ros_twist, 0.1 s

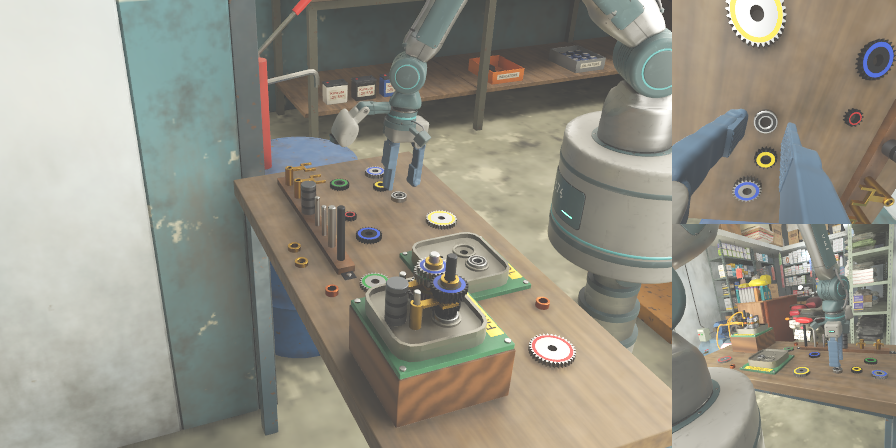R 544 -66 847, 12 3 -99, 97 23 12, 45. Base. Camera 846 1301 1567, -11 -85 -51, -99 13 0

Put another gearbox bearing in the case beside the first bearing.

twist: {linear: {x: 0.003, y: 0.001, z: -0.007}, angular: {x: 0.00, y: 0.00, z: 0.00}}
gripper: {position: 0.045}
cmd_vel: {linear: {x: 0.000, y: 0.000}, angular: {z: 0.00}}
